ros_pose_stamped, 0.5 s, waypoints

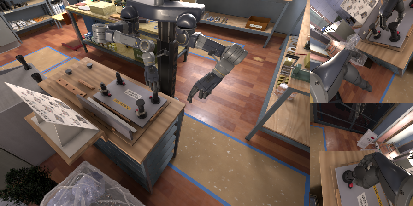R 433 177 1003, -1 0 -100, 78 63 0, 41, tips 15 17 124, 25 73 126, 6 73 126, -10 43 56, -22 41 51. L 449 440 1068, 0 0 -100, -79 62 0, 96, tips 15 12 123, 23 -106 124, 6 -106 125, -10 -40 66, -22 -39 60. Base. Camera 1001 509 1605, -57 -34 -75, -48 88 -4
right_pose: {position: {x: 0.4327, y: 0.1772, z: 1.0035}, orientation: {x: -0.433, y: -0.902, z: 0.001, w: 0.003}}
right_gripper: {position: 0.0407}
right_thumb: {thumb_x: 0.0146, thumb_y: 0.0172, thumb_z: 0.1244}
right_index: {index_x: 0.0246, index_y: 0.0726, index_z: 0.1258}
right_middle: {middle_x: 0.0056, middle_y: 0.0732, middle_z: 0.1256}
right_ring: {ring_x: -0.0104, ring_y: 0.0428, ring_z: 0.0558}
right_little: {little_x: -0.0219, little_y: 0.0414, little_z: 0.0508}
left_pose: {position: {x: 0.4494, y: 0.4400, z: 1.0677}, orientation: {x: 0.438, y: -0.899, z: -0.001, w: 0.002}}
left_gripper: {position: 0.0960}
left_thumb: {thumb_x: 0.0151, thumb_y: 0.0123, thumb_z: 0.1230}
left_index: {index_x: 0.0232, index_y: -0.1056, index_z: 0.1243}
left_middle: {middle_x: 0.0060, middle_y: -0.1062, middle_z: 0.1253}
left_ring: {ring_x: -0.0097, ring_y: -0.0399, ring_z: 0.0661}
left_little: {little_x: -0.0216, little_y: -0.0394, little_z: 0.0595}
base: {forward: 0.0000, left: 0.0000, turn_left: 0.000}

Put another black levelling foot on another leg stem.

right_pose: {position: {x: 0.4323, y: 0.1770, z: 1.0037}, orientation: {x: -0.688, y: -0.726, z: -0.001, w: 0.000}}
right_gripper: {position: 0.0410}
right_thumb: {thumb_x: 0.0147, thumb_y: 0.0159, thumb_z: 0.1245}
right_index: {index_x: 0.0245, index_y: 0.0736, index_z: 0.1258}
right_middle: {middle_x: 0.0056, middle_y: 0.0742, middle_z: 0.1257}
right_ring: {ring_x: -0.0107, ring_y: 0.0431, ring_z: 0.0557}
right_little: {little_x: -0.0210, little_y: 0.0405, little_z: 0.0513}
left_pose: {position: {x: 0.4492, y: 0.4407, z: 1.0678}, orientation: {x: 0.438, y: -0.899, z: -0.001, w: 0.002}}
left_thumb: {thumb_x: 0.0151, thumb_y: 0.0120, thumb_z: 0.1231}
left_index: {index_x: 0.0231, index_y: -0.1057, index_z: 0.1242}
left_ring: {ring_x: -0.0098, ring_y: -0.0402, ring_z: 0.0663}
left_little: {little_x: -0.0206, little_y: -0.0388, little_z: 0.0592}
base: {forward: 0.0001, left: 0.0000, turn_left: 0.000}
